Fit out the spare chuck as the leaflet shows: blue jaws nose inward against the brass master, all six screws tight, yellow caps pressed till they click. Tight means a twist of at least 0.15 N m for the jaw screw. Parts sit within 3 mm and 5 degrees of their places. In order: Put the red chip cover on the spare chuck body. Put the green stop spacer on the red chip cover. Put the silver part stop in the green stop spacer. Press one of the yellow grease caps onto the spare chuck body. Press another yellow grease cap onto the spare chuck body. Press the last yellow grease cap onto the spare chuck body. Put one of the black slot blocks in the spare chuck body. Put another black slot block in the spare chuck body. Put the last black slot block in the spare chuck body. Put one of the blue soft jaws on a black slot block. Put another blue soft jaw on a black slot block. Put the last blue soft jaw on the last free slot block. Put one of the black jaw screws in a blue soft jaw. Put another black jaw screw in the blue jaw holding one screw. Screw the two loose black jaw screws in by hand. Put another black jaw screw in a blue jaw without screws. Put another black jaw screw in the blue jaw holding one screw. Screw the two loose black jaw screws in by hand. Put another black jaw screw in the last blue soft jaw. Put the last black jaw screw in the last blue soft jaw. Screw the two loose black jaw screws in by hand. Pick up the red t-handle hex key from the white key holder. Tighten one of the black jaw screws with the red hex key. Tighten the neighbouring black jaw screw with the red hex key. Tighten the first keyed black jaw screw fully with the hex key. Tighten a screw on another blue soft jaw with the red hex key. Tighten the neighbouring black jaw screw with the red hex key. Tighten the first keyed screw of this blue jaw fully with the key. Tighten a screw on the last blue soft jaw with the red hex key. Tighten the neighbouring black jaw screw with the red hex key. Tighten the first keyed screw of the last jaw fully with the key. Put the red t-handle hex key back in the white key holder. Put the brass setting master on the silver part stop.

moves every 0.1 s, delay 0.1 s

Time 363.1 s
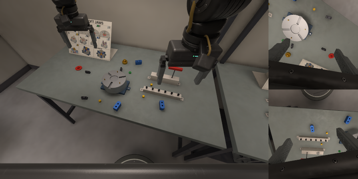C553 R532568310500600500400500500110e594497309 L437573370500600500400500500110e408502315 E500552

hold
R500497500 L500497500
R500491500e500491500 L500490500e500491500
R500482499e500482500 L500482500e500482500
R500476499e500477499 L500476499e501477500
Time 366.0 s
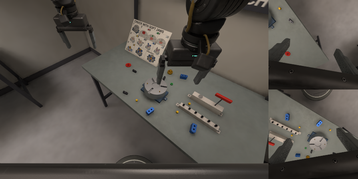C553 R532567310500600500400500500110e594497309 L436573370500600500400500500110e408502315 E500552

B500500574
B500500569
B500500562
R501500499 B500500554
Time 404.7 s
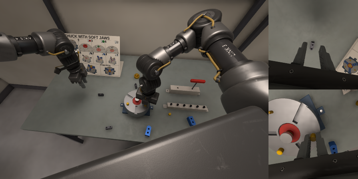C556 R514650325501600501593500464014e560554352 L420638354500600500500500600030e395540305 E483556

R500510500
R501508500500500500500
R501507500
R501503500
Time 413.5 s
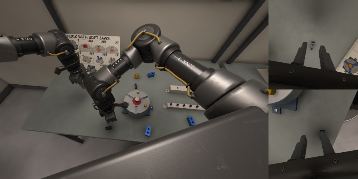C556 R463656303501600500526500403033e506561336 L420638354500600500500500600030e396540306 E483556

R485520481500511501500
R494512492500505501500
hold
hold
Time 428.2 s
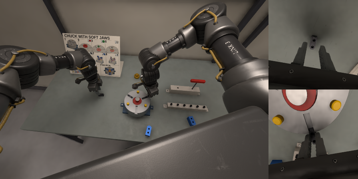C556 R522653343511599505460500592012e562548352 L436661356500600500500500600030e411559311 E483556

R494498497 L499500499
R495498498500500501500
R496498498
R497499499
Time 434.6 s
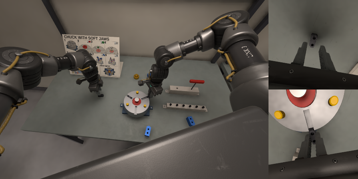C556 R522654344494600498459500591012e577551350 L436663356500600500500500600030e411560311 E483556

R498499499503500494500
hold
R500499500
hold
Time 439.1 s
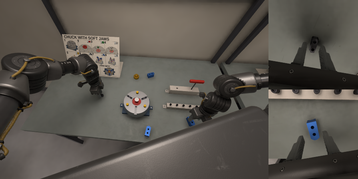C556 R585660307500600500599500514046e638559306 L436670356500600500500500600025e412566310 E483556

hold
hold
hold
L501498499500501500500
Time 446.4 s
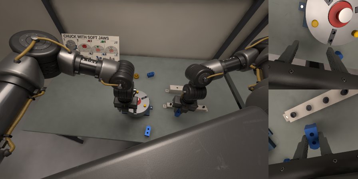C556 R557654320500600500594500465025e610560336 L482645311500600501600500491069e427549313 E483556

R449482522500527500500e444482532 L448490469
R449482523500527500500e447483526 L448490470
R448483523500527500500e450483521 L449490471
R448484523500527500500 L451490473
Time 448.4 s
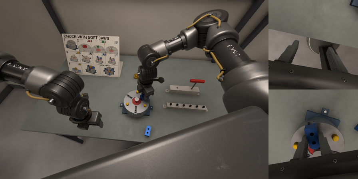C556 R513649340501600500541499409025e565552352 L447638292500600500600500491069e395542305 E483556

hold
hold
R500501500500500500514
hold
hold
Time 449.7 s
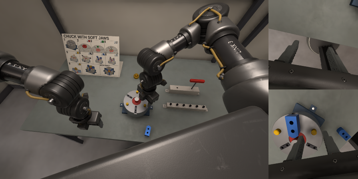C556 R514644319500600500570500429045e557550353 L447638292500600500600500491069e394542306 E483556

R505524439499468500500e445523495
R506526442499469500500e442533489
R505525457500477500500
R503522472500486500500
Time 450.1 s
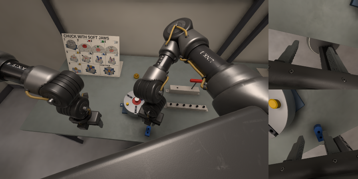C556 R517655296500600500593501464045e536563349 L447638292500600500600500491069e395542305 E483556

R502514487500494500500
hold
hold
hold
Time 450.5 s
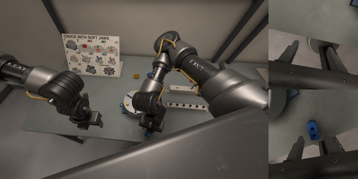C556 R517658292500600500595501470045e532568347 L447638292500600500600500491069e395542305 E483556

R499500500
hold
R500507500500499499500
R501519500
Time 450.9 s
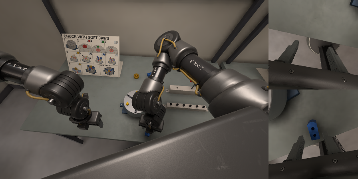C556 R517659293500600500595500470045e533569347 L447638292500600500600500491069e395542305 E483556

R501525500500499500500
R501523501
R500515501
R500507500
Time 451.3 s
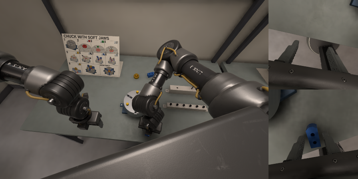C556 R517668293500600500596500471045e537578346 L447638292500600500600500491069e394542305 E483556

hold
hold
R500499500500500500460
R500499500500500500460
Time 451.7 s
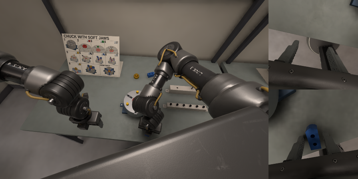C556 R517669293500600500596500471045e538578346 L447638292500600500600500491069e395542305 E483556

R500500500500500500460
R500500500500500500463
hold
hold
R499493501500499500500
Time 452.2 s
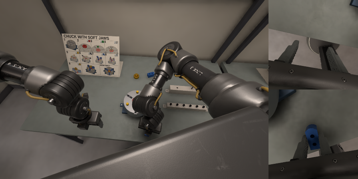C556 R517669293500600500596500471025e538578346 L447638292500600500600500491069e395542305 E483556

R497481504
R492468511500497500500
R485459520500494500500
R480457528499493499500
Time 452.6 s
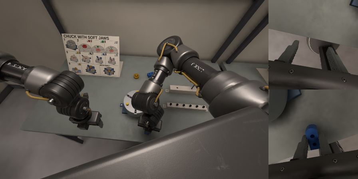C556 R515659296500600500597500474025e536565349 L447638292500600500600500491069e395542305 E483556

R478460533499493499500e512446508
R476467539500492500500
R475477543500492501500
R478490539500494501500
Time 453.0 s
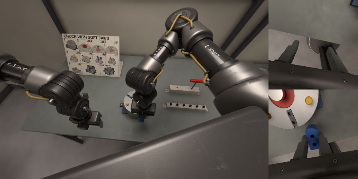C556 R505644311501600500599499485025e542547351 L447638292500600500600500491069e395542305 E483556

R485503528500496500500
R492508515
R497505506
hold
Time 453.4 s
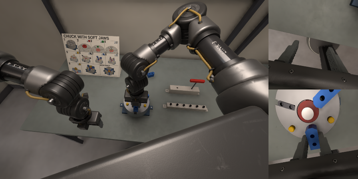C556 R499644321501600499600499490025e544548351 L447638292500600500600500491069e395542305 E483556

hold
hold
hold
R500506499501500501500
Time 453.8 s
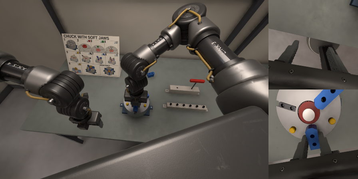C556 R499644322501600500600499490025e544548351 L447638292500600500600500491069e395542305 E483556

R500512499
R500512499
R500508500
hold
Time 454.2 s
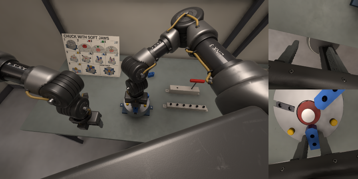C556 R499649321500600500600500490025e544552351 L447638292500600500600500491069e395542305 E483556

hold
R500501500500500500514
hold
hold
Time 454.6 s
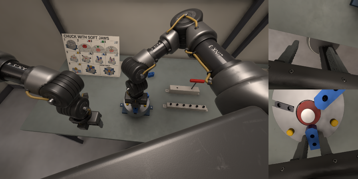C556 R499649321500600500600500490030e544552351 L447638292500600500600500491069e395542305 E483556

hold
R501498501500500500506
R502486504500501500500
R504474512500504500500
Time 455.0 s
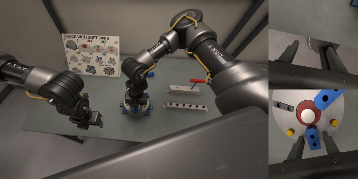C556 R500648322500600500600500490045e545550351 L447638292500600500600500491069e395542305 E483556

R511476531500512500500
R519487549500519500500e540485502
R524495560500523500500e543491501
R525500563500524500500e536496499
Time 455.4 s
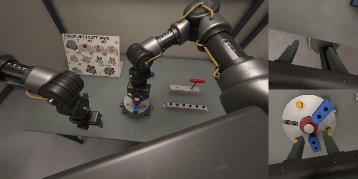C556 R505640337500600500596500471045e559543352 L447638292500600500600500491069e395542306 E483556

R524504562500524500500
R523508559500523500500
R523512559500523500500
R523515559501523500500
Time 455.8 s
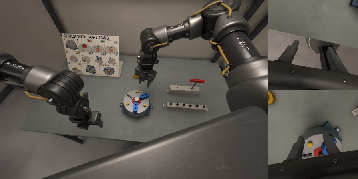C556 R516642363500600499579500439045e569545352 L447637292500600500600500491069e395541305 E483556

R524517559501523500500
R524518559501523500500
R522519556501523500500
R520519553501522500500
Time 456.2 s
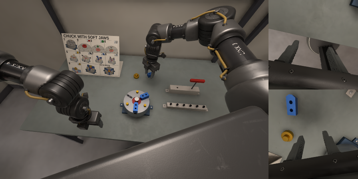C556 R526649388500600499554500416045e565553352 L447637292500600500600500491069e394541305 E483556

R515519541501516500500
R509519527501510499500
R504513513501505499500
hold
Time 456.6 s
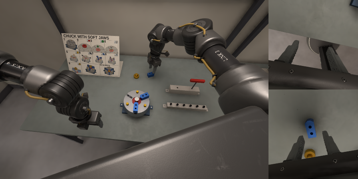C556 R532657403500600499535500406045e554562351 L447637292500600500600500491069e395541305 E483556

hold
hold
R499500500
hold
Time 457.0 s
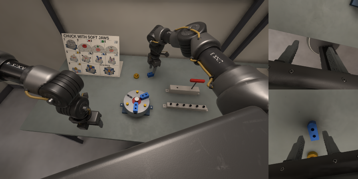C556 R532657404500600500535500406045e554562352 L447637292500600500600500491069e395541305 E483556

R499506500
R498519499500501500500
R498526499
R498525500
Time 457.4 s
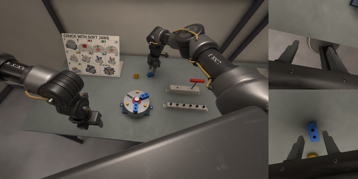C556 R531662404500600500534500406045e550568351 L447637292500600500600500491069e395541305 E483556

R499517501500500500460
R500508500500500500460
R500502500501500500460
R500500500501500500461
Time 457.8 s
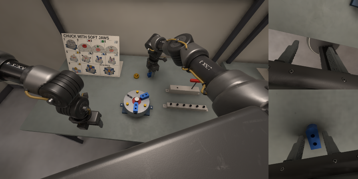C556 R531668404500600500534500406031e547572349 L447637292500600500600500491069e395541305 E483556

hold
hold
R497495496499502500500
R493483489499505500500
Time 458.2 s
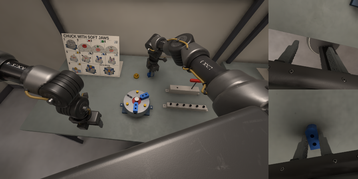C556 R531668404500600500534500406025e548571349 L447637292500600500600500491069e395541305 E483556

R486473478500510500500e532469507
R476468464500517500500
R469468453500521500500
R466469451500522500500
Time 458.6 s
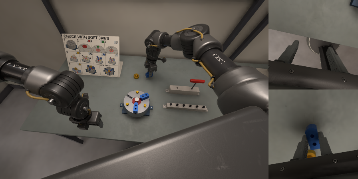C556 R523658392500600501515501401025e561561352 L447638292500600500600500491069e394542305 E483556

R465470451499523501500e505480502
R466472450499523500500e494471501
R466474449499523500500e485471502
R465477447499523500500e479476501
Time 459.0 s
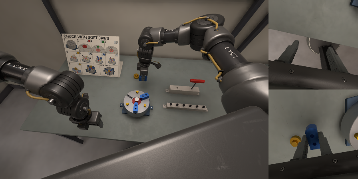C556 R509646372500600501482501402025e560551352 L447638292500600500600500491069e395542305 E483556

R465484446498523500500e472483499
R465494446499523500500e468493499
R469504451499521500500
R478511465499514500500
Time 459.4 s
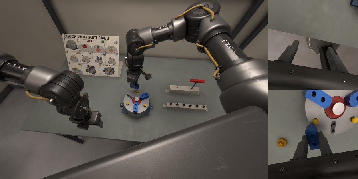C556 R494641349500600501451501413025e548548352 L447638292500600500600500491069e395542305 E483556

R488513480499508500500
R496507492
hold
hold
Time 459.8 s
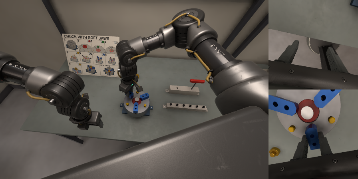C556 R490645342500600500442500419025e544551351 L447638292500600500600500491069e395542305 E483556

hold
R500506499
R501512498
R501512498
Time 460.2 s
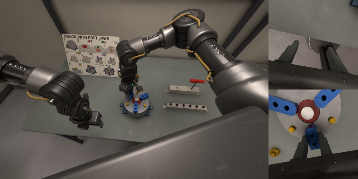C556 R490647342500600500442500419025e544553351 L447638292500600500600500491069e395542306 E483556

R501507500
R500503500
hold
hold
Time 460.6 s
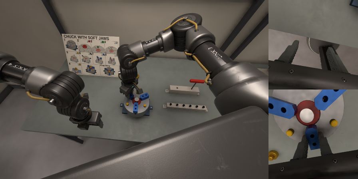C556 R490649342500600500442500419025e544555351 L447638292500600500600500491069e395542305 E483556

hold
R500501500500500500514
hold
hold
hold
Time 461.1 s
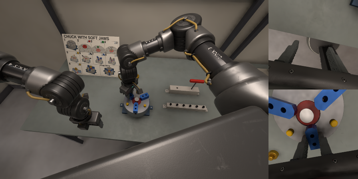C556 R490650342500600500442500419039e544555351 L447638292500600500600500491069e395542306 E483556

hold
hold
R501497499500500500493
R503486499
R509476499
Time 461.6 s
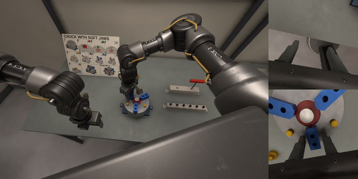C556 R490649341500600500442500419039e545553351 L447638292500600500600500491069e395542305 E483556

R528477498
R547486495e544479503
R559494494e551480500
R562499493e555487497
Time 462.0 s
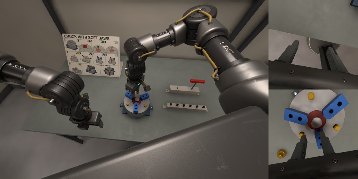C556 R505640340500600501442501419032e561545352 L447638292500600500600500491069e395542305 E483556

R560504492
R559509492
R558514493
R559517492
